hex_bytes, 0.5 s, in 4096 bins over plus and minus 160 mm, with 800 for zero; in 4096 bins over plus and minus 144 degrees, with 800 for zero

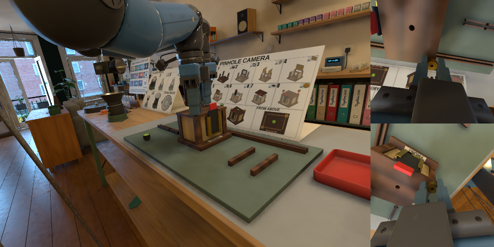R 16 108 498, 0 100 0, -19 0 -98, 20. L 55 107 634, 0 100 0, -60 0 80, 20. Base. Camera 240, -3 28 96, 99 11 0

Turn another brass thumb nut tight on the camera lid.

800800800800800800A05808807801800800800A11800800800
